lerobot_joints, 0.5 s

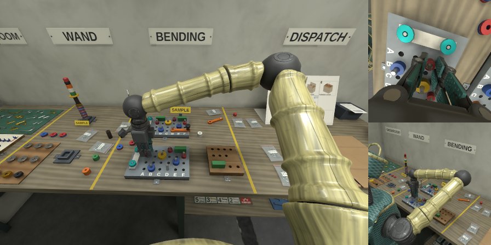R joints 112 21 74 114 -74 -75 9, 583 92 842, 1 0 -100, 98 -18 0, 20. Torso joints 461. Base. Head -9 37. Camera 137 -13 1324, 79 -12 -60, -15 -99 0
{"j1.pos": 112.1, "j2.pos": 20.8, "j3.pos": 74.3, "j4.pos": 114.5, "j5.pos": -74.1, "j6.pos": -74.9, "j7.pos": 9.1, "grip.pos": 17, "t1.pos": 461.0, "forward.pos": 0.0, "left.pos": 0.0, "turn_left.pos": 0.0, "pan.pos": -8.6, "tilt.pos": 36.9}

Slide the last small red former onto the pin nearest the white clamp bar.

{"j1.pos": 111.7, "j2.pos": 20.7, "j3.pos": 73.4, "j4.pos": 114.7, "j5.pos": -74.9, "j6.pos": -74.0, "j7.pos": 9.3, "grip.pos": 0, "t1.pos": 461.1, "forward.pos": 0.0, "left.pos": 0.0, "turn_left.pos": 0.0, "pan.pos": -8.6, "tilt.pos": 36.9}
